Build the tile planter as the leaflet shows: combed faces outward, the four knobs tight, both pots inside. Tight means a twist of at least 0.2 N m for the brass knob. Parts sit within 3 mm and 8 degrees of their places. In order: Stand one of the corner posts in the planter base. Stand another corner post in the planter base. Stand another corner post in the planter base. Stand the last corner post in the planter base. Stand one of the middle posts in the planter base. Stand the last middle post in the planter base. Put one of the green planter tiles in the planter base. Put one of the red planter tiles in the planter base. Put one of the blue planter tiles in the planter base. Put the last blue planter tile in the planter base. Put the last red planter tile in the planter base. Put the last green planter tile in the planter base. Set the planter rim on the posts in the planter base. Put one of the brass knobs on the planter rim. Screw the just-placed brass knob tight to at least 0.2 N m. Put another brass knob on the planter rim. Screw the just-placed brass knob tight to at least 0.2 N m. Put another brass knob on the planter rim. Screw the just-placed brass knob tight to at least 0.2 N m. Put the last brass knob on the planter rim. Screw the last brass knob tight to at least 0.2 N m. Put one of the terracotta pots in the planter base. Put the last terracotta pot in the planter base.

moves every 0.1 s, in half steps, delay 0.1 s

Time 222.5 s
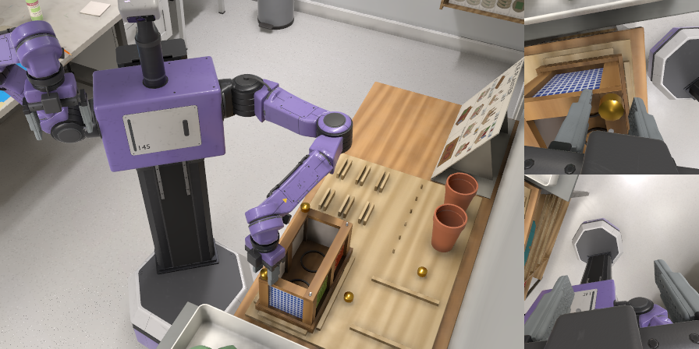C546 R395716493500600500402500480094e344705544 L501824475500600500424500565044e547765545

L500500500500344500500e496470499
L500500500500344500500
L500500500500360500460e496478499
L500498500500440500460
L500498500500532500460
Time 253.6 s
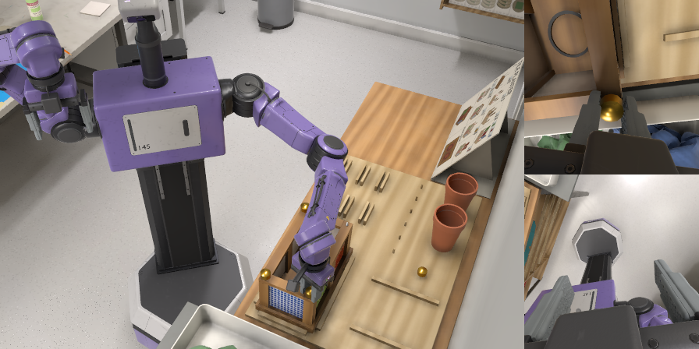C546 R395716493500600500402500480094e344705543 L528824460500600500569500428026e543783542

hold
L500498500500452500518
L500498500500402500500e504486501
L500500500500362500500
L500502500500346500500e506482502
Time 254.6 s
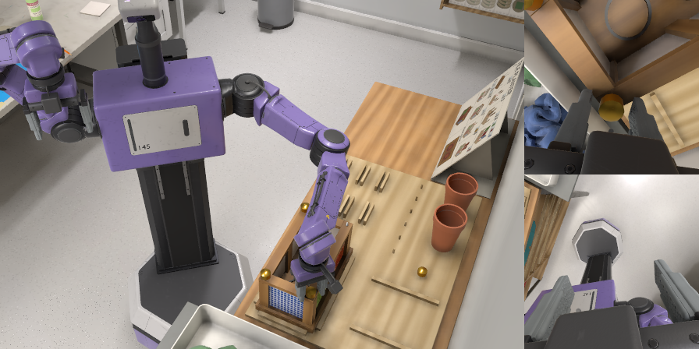C546 R395716493500600500402500480094e344705543 L528824460500600500594500534044e544778542

L499500502500338500500e503482500
L500500500500340500500
L500498500500340500500
L500500500500340500500e502480501
L500500500500338500500
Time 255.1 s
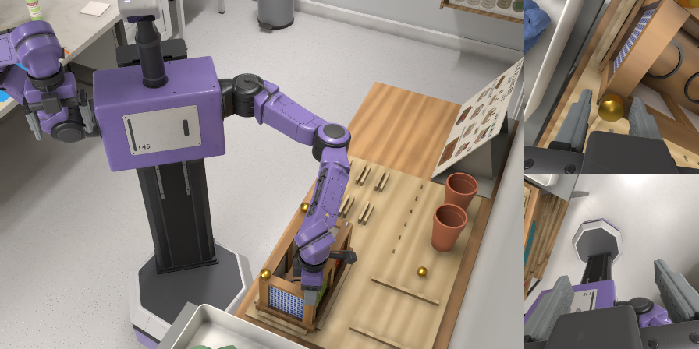C546 R395716493500600500402500480094e344705543 L529824460500600500512500599044e545773543

L500500500500338500500
L500498500500338500500e500478500
L500498500500338500500
L500500500500340500500
L500500500500340500500e499478502
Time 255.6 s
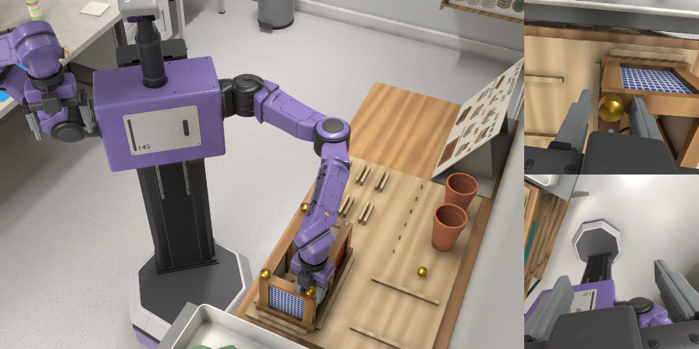C546 R395716493500600500402500480094e344705543 L528824460501600500411500545044e545768543

L500500500499340502500
L500500500499338502500e498480499
L500498500499338502500
L499500502500338500500e497478500
L502498501500340500500
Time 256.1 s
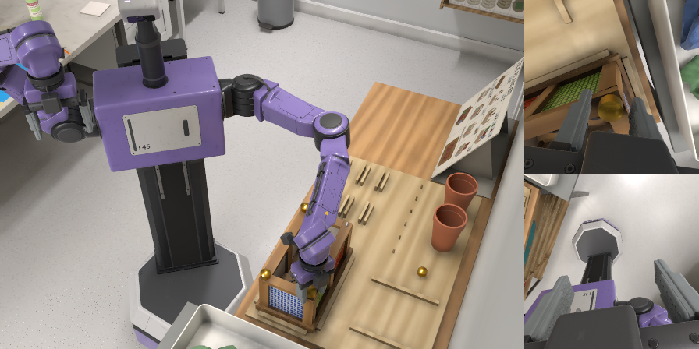C546 R395716493500600500402500480094e344705543 L528824460500600500420500440044e545764543

L499500502500340500500e496476499
L500500500500356500460
L500500500500436500460
L500500500500532500460e502508501
L502498501500608500490
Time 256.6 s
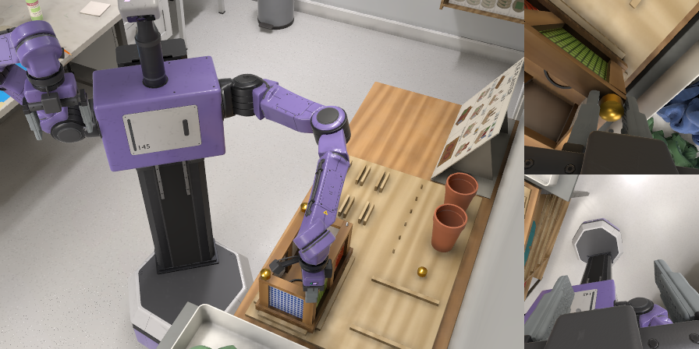C546 R395716493500600500402500480094e344705543 L528824460500600500505500400026e544759542

L502498501500644500490e507528504
L502498501500656500490
L500498500500660500500e504526501
L500498500500662500500
L500498500500662500500e503528500
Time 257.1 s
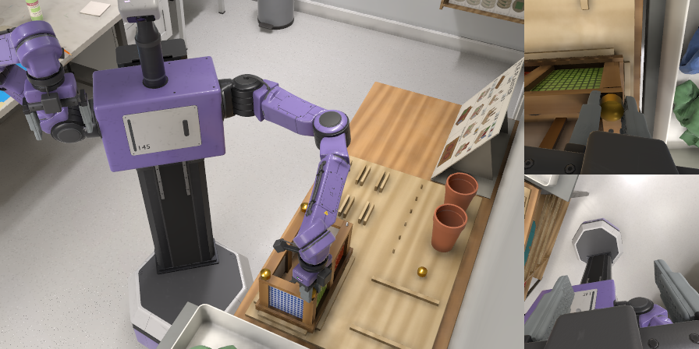C546 R395716493500600500402500480094e344705543 L528824460500600500434500425026e545763543

L500498500500662500500
L500498500500662500500e503528500
L500498500500662500500
L500498500500662500500e498526499
L500498500500662500500
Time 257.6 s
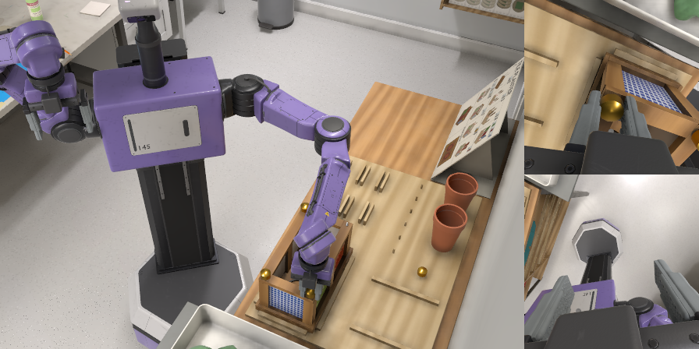C546 R395716493500600500402500480094e344705543 L529824461500600500403500526026e545768543

L500498500500662500500e498524499
L500498500500662500500
L500498500500662500500e497526497
L500498500500662500500
L500498500500662500500e495526496
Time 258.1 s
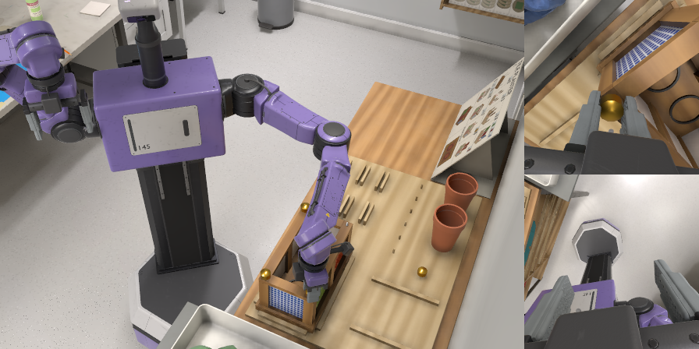C546 R395716493500600500402500480094e344705543 L529824460500600500492500600026e545773543

L500498500500660500500
L499498502500660500500e496524499
L499498502500662500500
L499498502500654500500e494524498
L499498502500612500500
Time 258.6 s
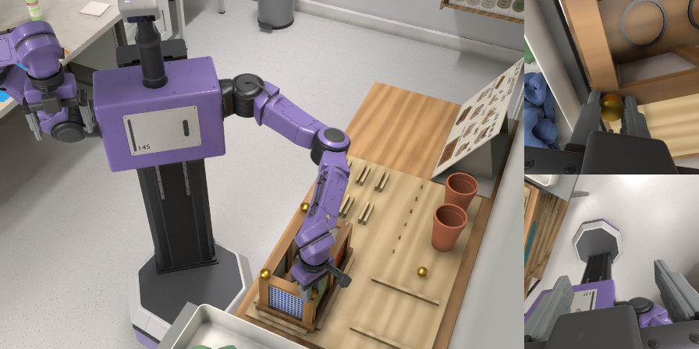C546 R395716493500600500402500480094e344705543 L529824460500600500585500552026e544777542

L499498502500564500500
hold
hold
hold
hold
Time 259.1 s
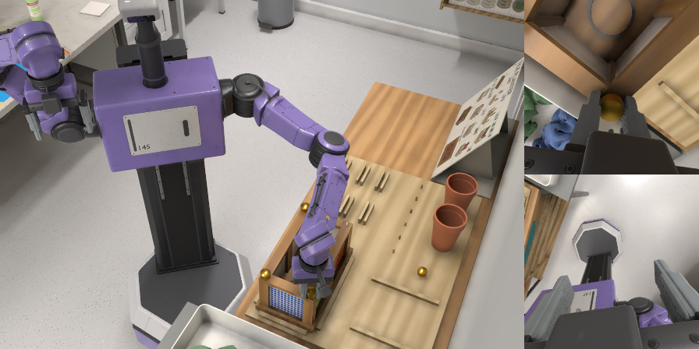C546 R395716493500600500402500480094e344705543 L528824460500600500600500505026e544780542

L500498503500550500500
L500498503500598500500e497514500
L500498503500636500500
L502498501500642500500e493524499
L502498501500608500500
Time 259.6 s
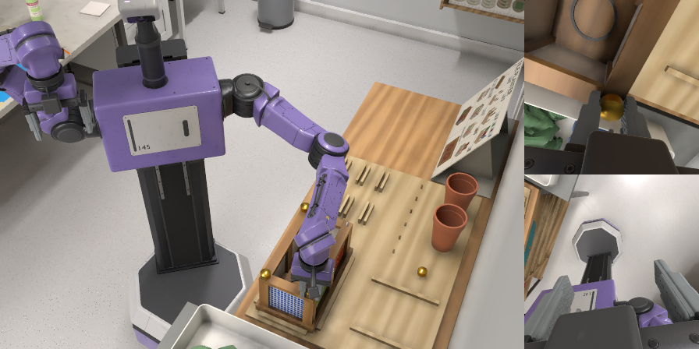C546 R395716493500600500402500480094e344705543 L528824460500600500594500466026e543781542

hold
hold
hold
hold
L502498501500502500500
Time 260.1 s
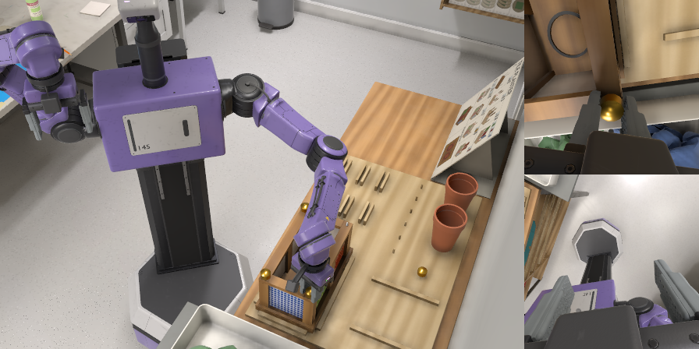C546 R395716493500600500402500480094e344705543 L528824460500600500568500427026e543783542

hold
hold
L502498501500452500518
L502498501500402500500e504486501
L500498500500364500500
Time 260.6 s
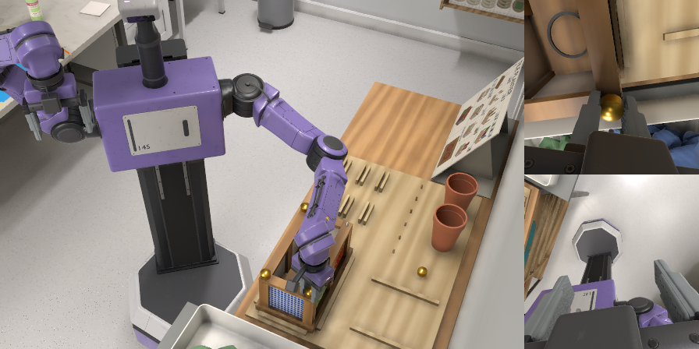C546 R395716493500600500402500480094e344705543 L529824460500600500571500430037e543783542

L499500502500348500500e506482502
L500500500500344500500
L499500502500342500500
L500498500500342500500e504480501
L500498500500342500500
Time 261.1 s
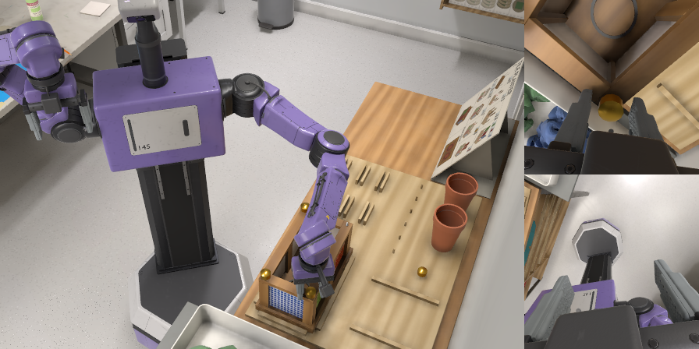C546 R395716493500600500402500480094e344705543 L529824460500600500598500521044e544779542

L500500500500342500500
L500500500500358500460e503480500
L500500500500438500460
L500500500500532500469
L499500502500606500500e497518497
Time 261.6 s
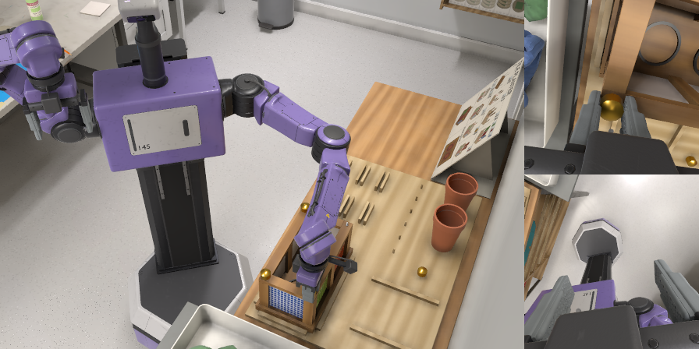C546 R395716493500600500402500480094e344705543 L529824460500600500541500591026e545775543

L499500502500642500500
L499500502500654500500e496526499
L500500500500650500500
L500500500500610500500
L500500500499564502500
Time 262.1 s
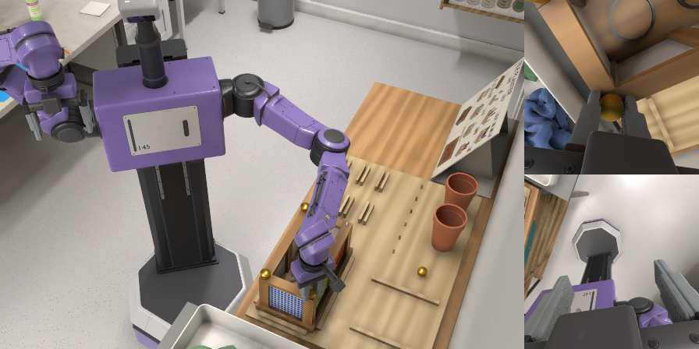C546 R395716493500600500402500480094e344705543 L528824460500600500591500542027e544778542

hold
hold
L500500500500504500500
hold
L500500500500510500500
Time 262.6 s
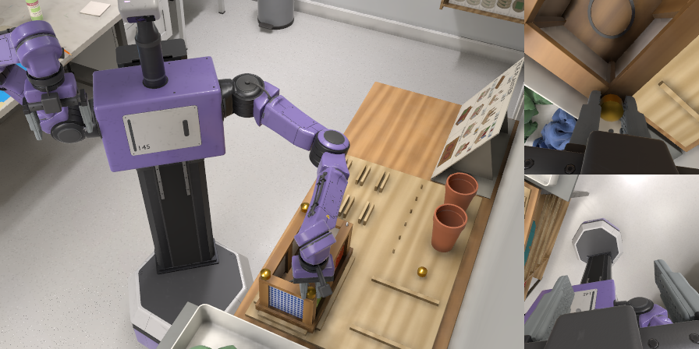C546 R395716493500600500402500480094e344705543 L528824460500600500600500506026e544779542

L500500500500548500500e497512500
L500500500500586500500
L500500500500582500500
hold
L500500500500524500500
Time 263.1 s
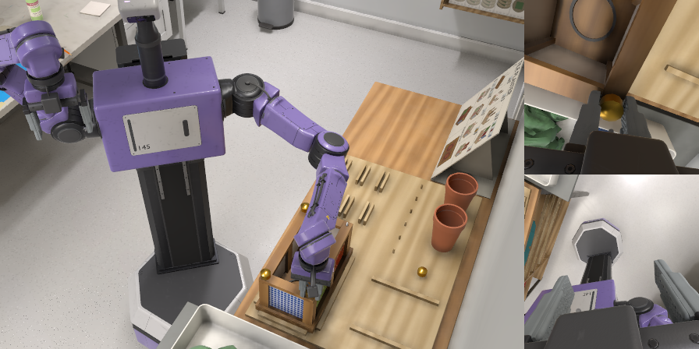C546 R395716493500600500402500480094e344705543 L528824460500600500595500470027e544781542

hold
hold
hold
L502500501500548500500e497512500
L502500501500586500500
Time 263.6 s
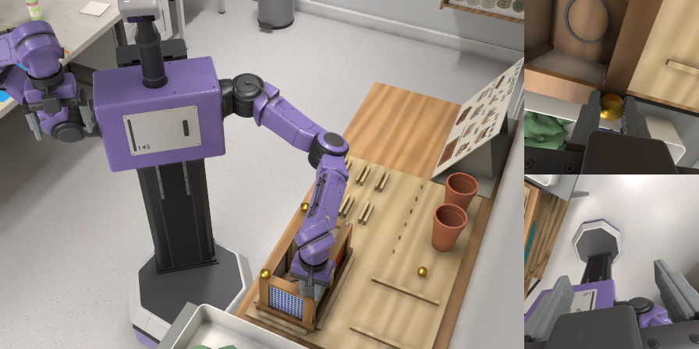C546 R395716493500600500402500480094e344705543 L528824460500600500593500463026e544781542

L502500501500584500500
L500500500500554500500
hold
hold
hold
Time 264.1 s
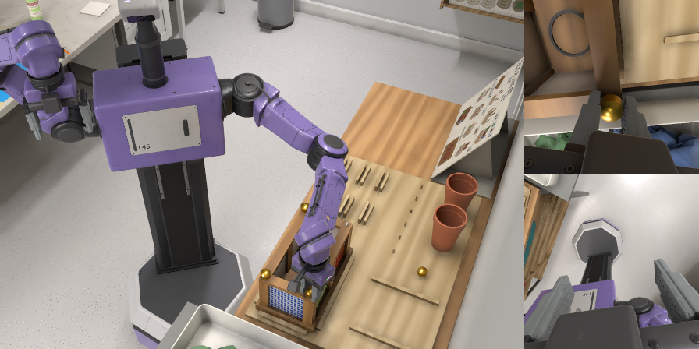C546 R395716493500600500402500480094e344705543 L529824460500600500571500430026e543783542

hold
L500500500500510500500
L500500500500516500500
hold
L500500500500510500500
hold
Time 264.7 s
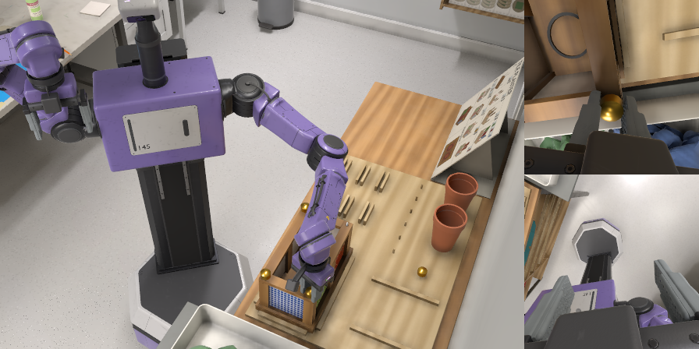C546 R395716493500600500402500480094e344705543 L529824460500600500568500426026e543783542

hold
hold
L500500500500502500512
hold
hold
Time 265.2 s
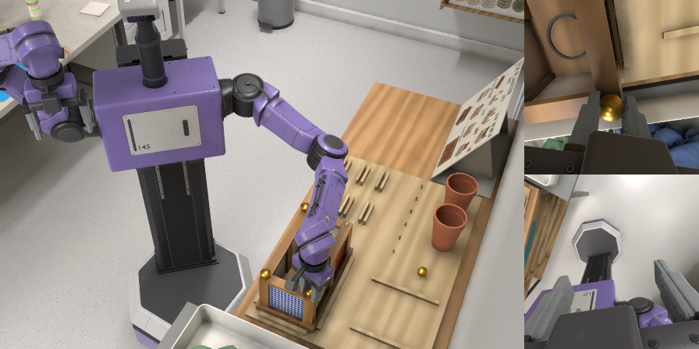C546 R395716493500600500402500480094e344705543 L529824460500600500566500425038e543783542

hold
L500494500
L500472500e498494496
L502446501500498500500
L509420505500488500500
L520410511500474500504
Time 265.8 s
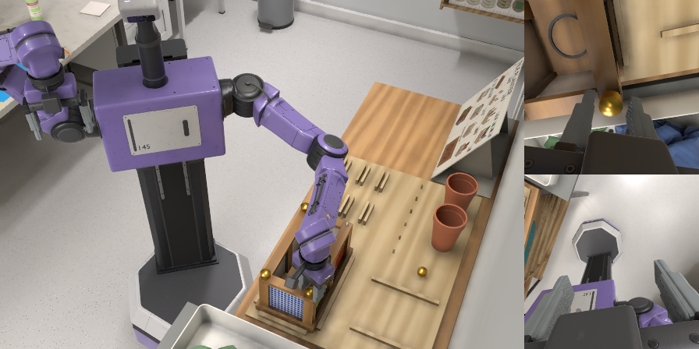C546 R395716493500600500402500480094e344705543 L529821460500600500565500424038e543782542

L542432522500442500500
L564468532500412500500e530472533
L587506543500384500500e539490550
L597530549500366500500e541500560
L604542552500356500500
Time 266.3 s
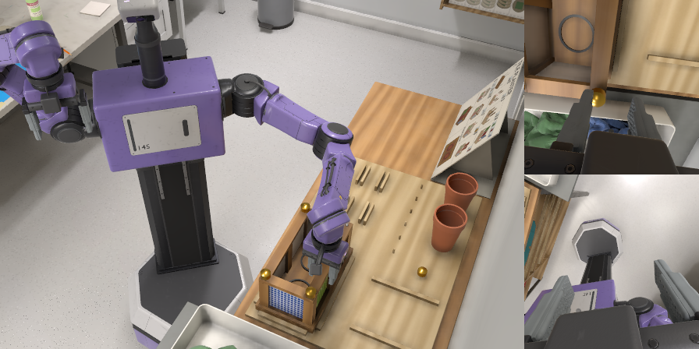C546 R395716493500600500402500480094e344705543 L535810464500600500587500450042e547774546

L606546554500352500500
L606546554500350500500
L608546555500350500500e528498554
L609546553500350500500e522506552
L609548553500350500500
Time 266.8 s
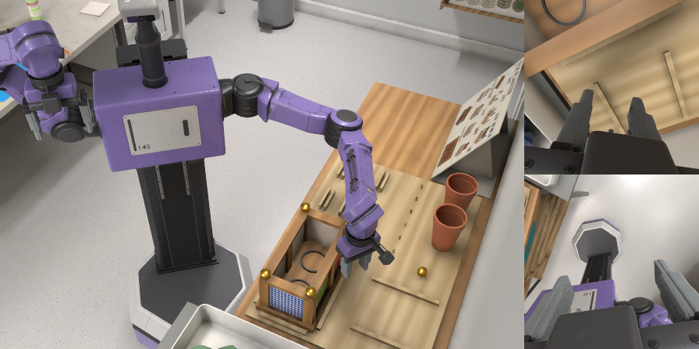C546 R395716493500600500402500480094e344705543 L559819474500600500584500554042e555774558

L609548553500352500500
L609546553500352500500
L609546553500350500500
L606546554501350498500e505506522
L608546555501350498500e504510511
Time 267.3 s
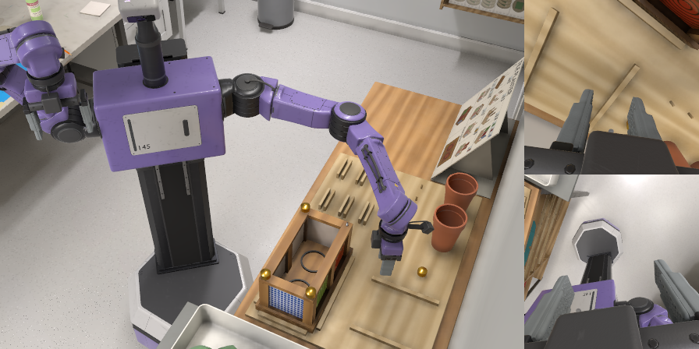C546 R395716493500600500402500480094e344705543 L580828484499600500496500600042e558774565

L606546554501352498500e499510507
L606546551500354500500e496510492
L601546550500360500500e493508484
L587552543500380497500e491516477
L567558535500406497500
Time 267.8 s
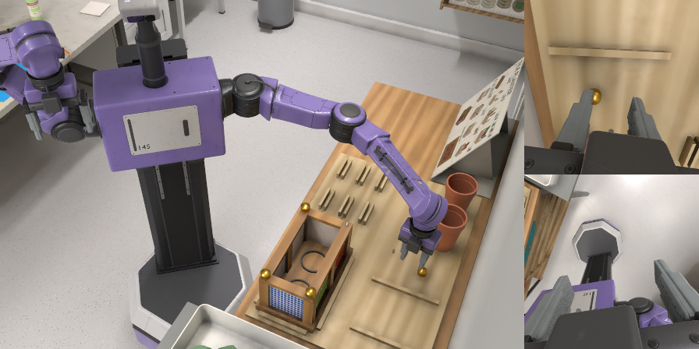C546 R395716493500600500402500480094e344705543 L602838495499600500413499549042e558776565

L542562522500440497500
L522560511
L509542505500488500500
L503522503500496500500
L500508500
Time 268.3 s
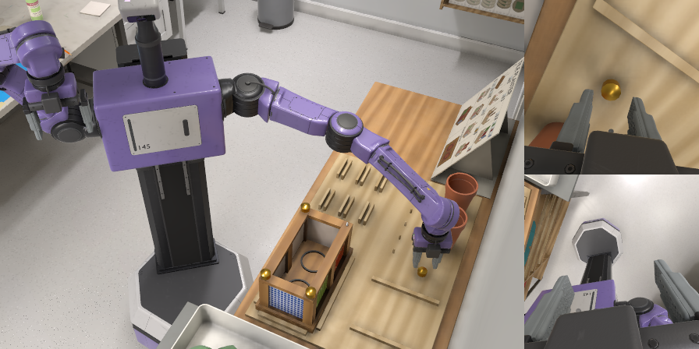C546 R395716493500600500402500480094e344705543 L611849499500600500400500508042e556780560

hold
hold
hold
L500520500
L499538502
L499550502
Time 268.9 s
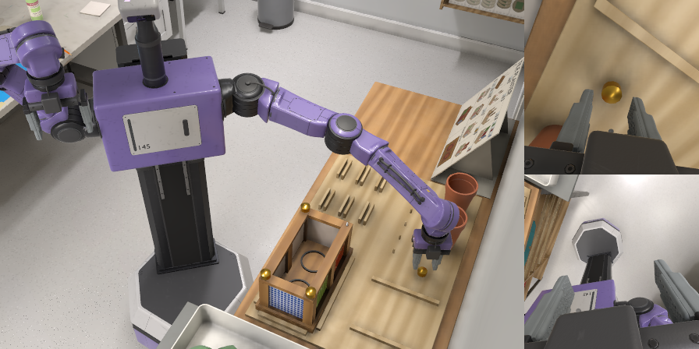C546 R395716493500600500402500480094e344705543 L611851499500600500400500507042e555780560

L497548500
L498536499
L498524499
hold
L500504500500500500460
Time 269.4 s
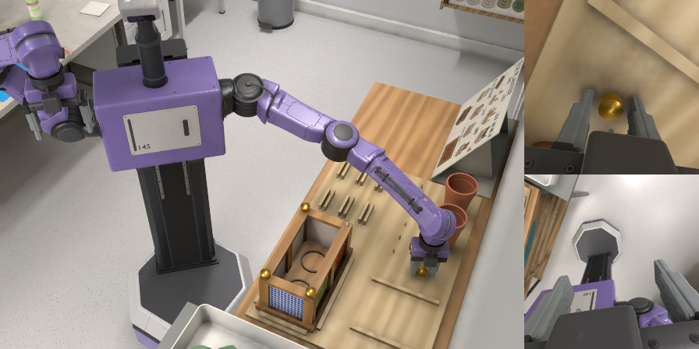C546 R395716493500600500402500480094e344705543 L611859499500600500400500507042e553784556

L500500500500500500460
L500500500500500500462
hold
L500496500
L499472502500498500500
L493442502500492500500
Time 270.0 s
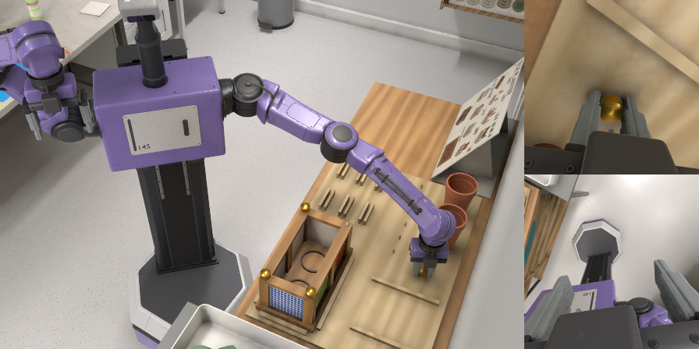C546 R395716493500600500402500480094e344705543 L611860499500600500400500508026e552784556

L475406508500472500500
L452382515500448500500e544446604
L423380524500416500500e541446617
L398390533500388500500e529456622
L380404538500366503500
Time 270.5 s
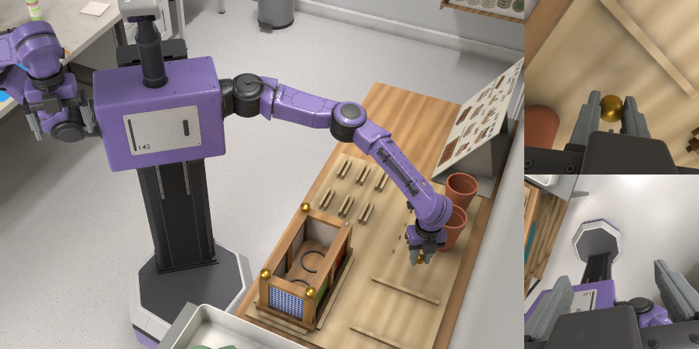C546 R395716493500600500402500480094e344705543 L607845500500600500400500490026e560776571

L370414541500354503500
L365418541500348503500
L363420543500346503500
L365420541500348503500
L369422540500352503500
